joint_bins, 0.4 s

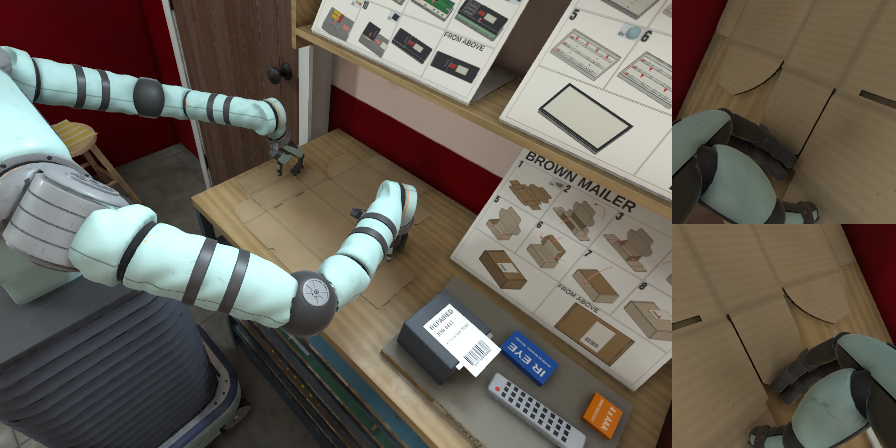R joints 45 57 -36 74 80 -78 24, 565 -397 869, -20 -18 -96, 95 22 -24, 31, tips 13 18 105, 17 62 106, 3 60 106. L joints 68 13 -56 63 65 -94 69, 565 -7 869, -19 18 -96, -95 23 23, 31, tips 13 -18 104, 18 -63 106, 4 -60 105. Torso joints 277. Base. Camera 46 -661 1536, 52 45 -72, 71 -70 7

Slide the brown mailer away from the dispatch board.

114 135 121 189 114 112 188 93 128 128 128 128 126 128 128 128 128 99 170 131 203 137 101 152 94 128 128 128 128 129 128 128 128 128 128 128 128 128
